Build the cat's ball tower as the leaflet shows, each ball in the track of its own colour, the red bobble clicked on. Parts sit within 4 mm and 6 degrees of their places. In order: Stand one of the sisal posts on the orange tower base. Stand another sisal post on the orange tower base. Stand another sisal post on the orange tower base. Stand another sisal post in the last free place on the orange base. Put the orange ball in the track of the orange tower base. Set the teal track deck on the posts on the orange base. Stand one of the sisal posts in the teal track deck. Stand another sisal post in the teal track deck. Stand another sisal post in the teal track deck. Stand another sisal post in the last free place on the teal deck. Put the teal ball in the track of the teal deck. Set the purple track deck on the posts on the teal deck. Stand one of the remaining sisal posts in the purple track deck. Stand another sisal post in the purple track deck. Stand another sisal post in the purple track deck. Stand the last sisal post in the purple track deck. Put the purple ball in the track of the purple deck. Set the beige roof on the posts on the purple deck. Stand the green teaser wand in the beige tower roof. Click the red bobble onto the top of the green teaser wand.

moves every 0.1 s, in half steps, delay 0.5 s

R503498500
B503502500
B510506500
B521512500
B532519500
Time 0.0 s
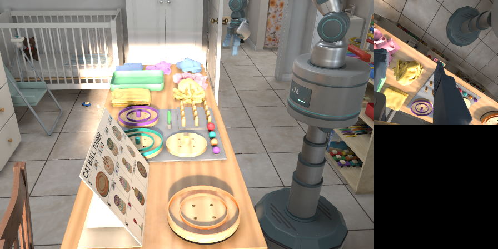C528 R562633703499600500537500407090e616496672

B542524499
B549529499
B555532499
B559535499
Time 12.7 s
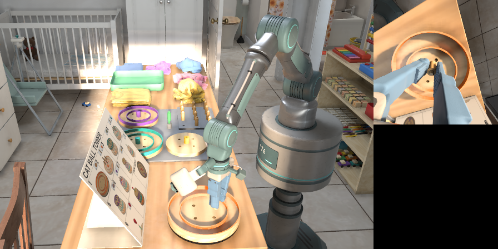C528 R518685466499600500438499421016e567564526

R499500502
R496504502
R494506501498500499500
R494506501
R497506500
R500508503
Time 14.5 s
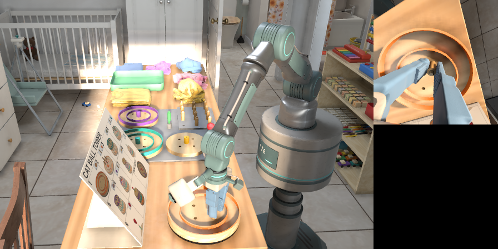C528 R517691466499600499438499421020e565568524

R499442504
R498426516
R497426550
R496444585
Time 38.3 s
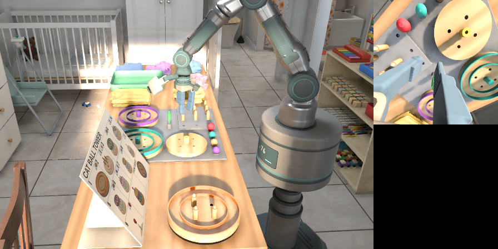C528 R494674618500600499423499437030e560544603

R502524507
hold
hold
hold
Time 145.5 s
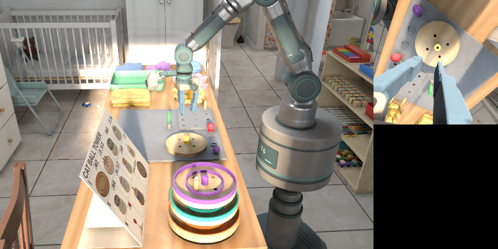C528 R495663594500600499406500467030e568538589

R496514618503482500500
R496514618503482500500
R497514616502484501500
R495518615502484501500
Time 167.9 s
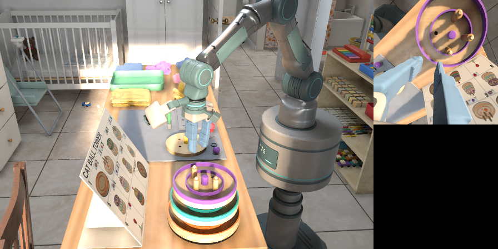C528 R502648499499600498423498436030e572543554

R514514617502506501500
R514514617500506500500
R515514615501506498500
R515514615503506500500
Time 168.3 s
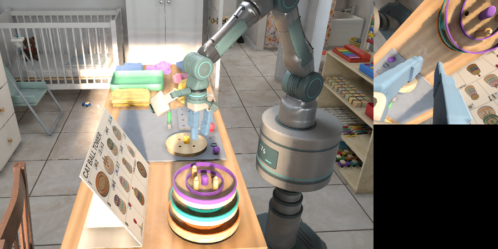C528 R505651522500600498420498439030e576537565

R515514615503506500500
R512514615503506500500
R512514615503506500500
R512516615503506500500
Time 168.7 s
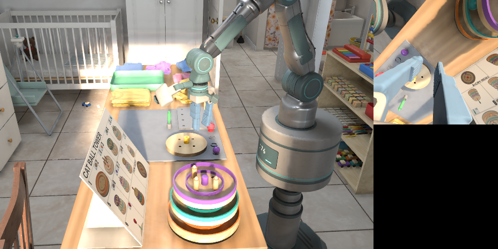C528 R507655546499600498418498443030e579533575

R515514615503506500500
R514514617503506500500
R515514615503506500500
R512514615503506500500
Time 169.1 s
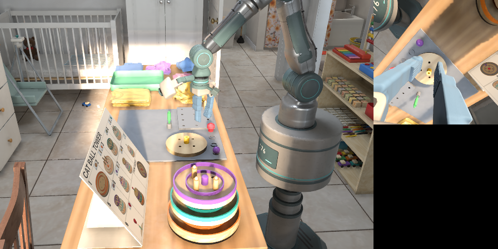C528 R510658569500600498415499447030e581532583

R512514615503506500500
R512514615503506500500
R514516614503506500500
R514516614502506501500
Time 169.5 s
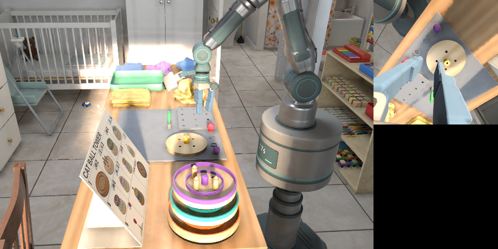C528 R513662593500600499413499450030e581532590

R512514615502506501500
R512514615503506500500
R512514615503506500500
R514518614503506500500
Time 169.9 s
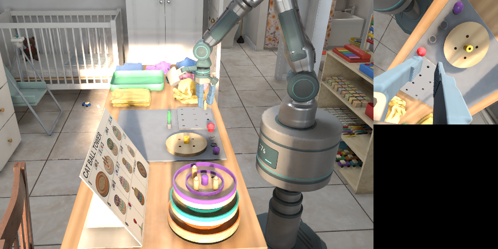C528 R516665616500600499411499454030e579533599

R514520614503506500500
R512526610503506500500
R509532600
R508542579503504500500
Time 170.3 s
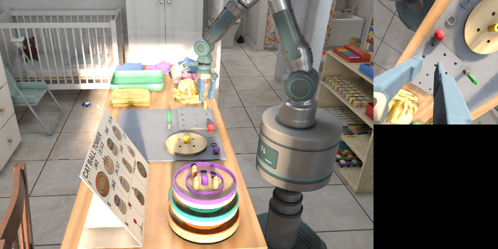C528 R518669639500600499409499458030e576537610

R506544555
R504538528
R501526508
hold
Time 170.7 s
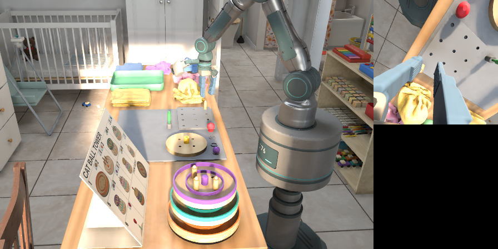C528 R521674662500600499408499462030e573542623

R501502498
hold
hold
hold
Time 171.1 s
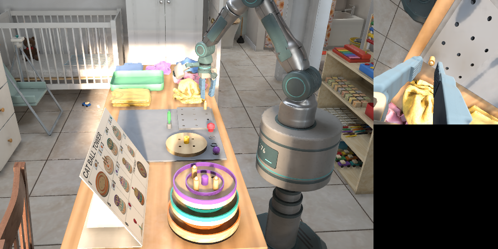C528 R522682672500600499407500463030e569548629

R503504500
R503516500
R503528500
R503536500500500503495
R504534501
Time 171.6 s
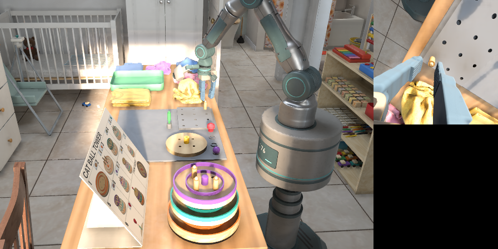C528 R522683672500600500407500463030e568548629

R504524501
R504512501500500500500
R506504499500500500487
hold
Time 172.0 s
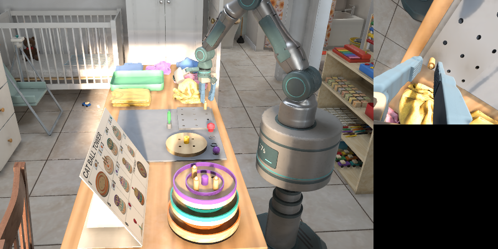C528 R522689672500600500407500463030e566550632

R503500500
hold
R501500498500500500495
hold
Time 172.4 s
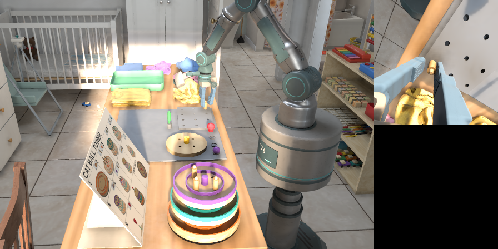C528 R522692672499600500407499463017e565552633

hold
R501496498
R501482498
R502466491
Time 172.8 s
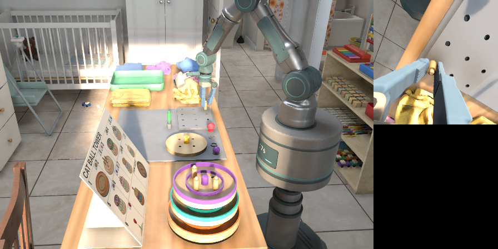C528 R522692672499600500407499463016e565552633

R502446471
R500438444
R500442414
R497454395
R498464385
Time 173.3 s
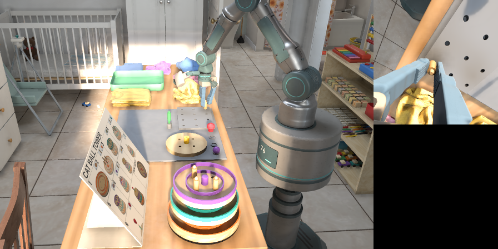C528 R522690672499600500407499463016e566551632

R499472383
R500476382
R498478380
R498476380
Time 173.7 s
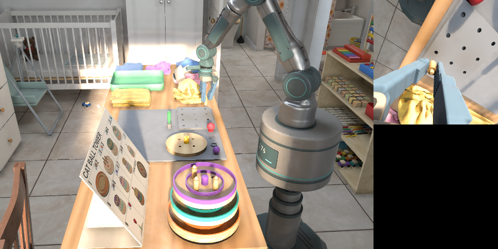C528 R522679656499600501407499463016e571542620

R498476380
R497476382
R497478382
R498478380
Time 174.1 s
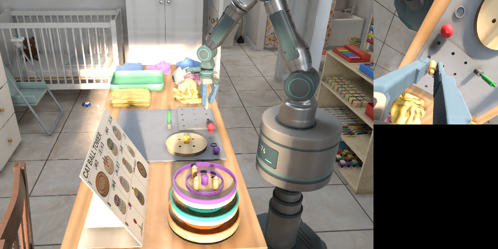C528 R521674633499600501407499463016e575536606

R497476379
R497476379
R496476381
R496478381
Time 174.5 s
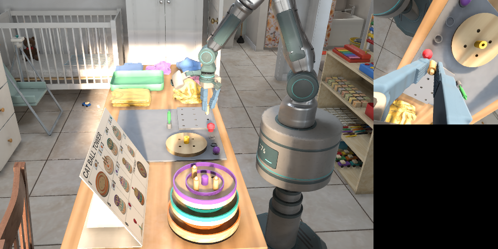C528 R520670609499600501407500463016e580533595

R496478381
R497478379
R497476379
R498478380499500502500
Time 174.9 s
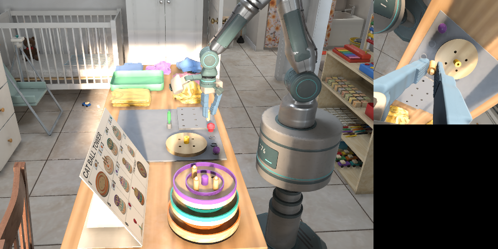C528 R519665585499600501407500463016e583531586

R496478381
R496478381
R496478381
R496478381
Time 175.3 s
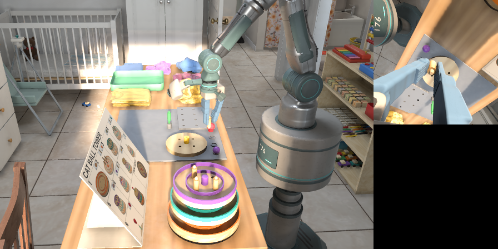C528 R518661561499600500407500463016e584531579

R496478381
R496476381
R496478381
R496480381
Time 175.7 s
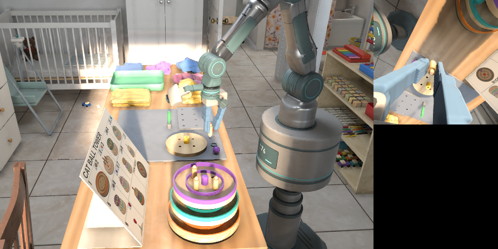C528 R517657540499600501407499463016e584532572

R497482382
R498490385
R497502392496500502500
R498524418
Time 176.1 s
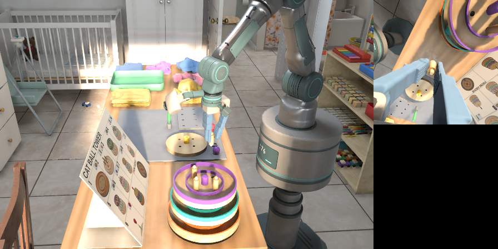C528 R516653516499600501407499463016e581535563

R499538449
R501540478
R501528496
hold
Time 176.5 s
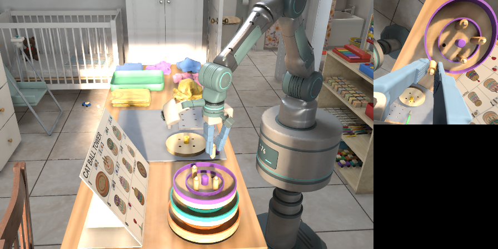C528 R515651489499600500407499463016e576543548

R499502504
hold
R500498503
hold
